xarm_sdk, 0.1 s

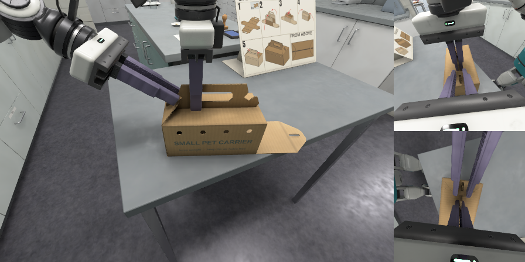R 471 -34 114, 0 0 -100, 100 -6 0, 4. L 474 17 138, -4 -82 -58, -100 6 0, 21. Base. Head -5 44. Camera 151 -7 337, 72 -6 -69, -9 -100 0
right.set_servo_cartesian([471.2, -33.5, 113.5, 179.8, -0.1, 86.8])
right.set_gripper_position(23)
left.set_servo_cartesian([474.3, 16.8, 138.5, -179.8, -54.8, -93.3])
left.set_gripper_position(140)
base.move(0.0, 0.0, 0.0)
head.move(-5.1, 44.0)

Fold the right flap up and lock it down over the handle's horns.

right.set_servo_cartesian([471.0, -32.9, 111.2, 180.1, -0.1, 86.6])
right.set_gripper_position(0)
left.set_servo_cartesian([473.9, 11.9, 132.5, -180.0, -54.8, -93.3])
head.move(-5.3, 43.9)
